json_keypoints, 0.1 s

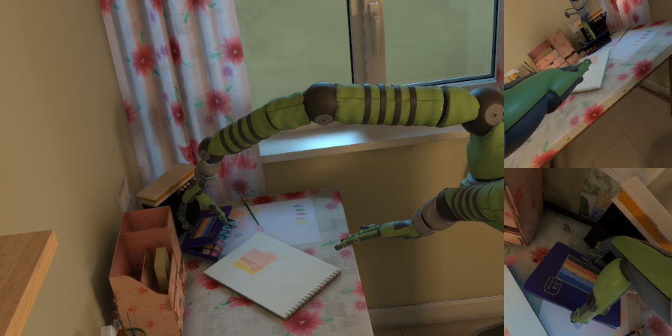R 502 -863 66, -11 21 -97, 47 -85 -24, 106, tips 14 -14 144, 23 106 144, 6 107 144. L 357 -329 70, 10 -20 -98, -47 85 -22, 31, tips 63 -122 85, 27 -162 112, 4 -174 118. Camera 1421 435 1125, -57 -66 -49, -70 70 -14
{"right": {"points": [516.1, -888.3, 182.1, 472.6, -809.9, 80.6, 532.1, -916.6, 50.6], "thumb": [14.5, -14.3, 143.8], "index": [22.8, 106.4, 144.0], "middle": [6.2, 106.5, 143.9]}, "left": {"points": [345.0, -305.3, 186.6, 345.1, -306.9, 64.0, 369.2, -350.5, 75.2], "thumb": [62.6, -122.1, 84.8], "index": [27.1, -162.4, 112.2], "middle": [4.1, -173.9, 118.4]}}

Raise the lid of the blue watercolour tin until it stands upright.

{"right": {"points": [519.1, -898.2, 167.3, 479.7, -826.8, 63.3, 532.3, -920.9, 37.8], "thumb": [14.2, -4.7, 144.6], "index": [22.4, 94.6, 145.4], "middle": [5.6, 98.4, 144.3]}, "left": {"points": [359.6, -237.5, 211.0, 359.2, -237.8, 88.3, 383.5, -281.8, 99.1], "thumb": [62.4, -122.2, 84.8], "index": [27.0, -162.5, 112.2], "middle": [4.0, -174.1, 118.1]}}
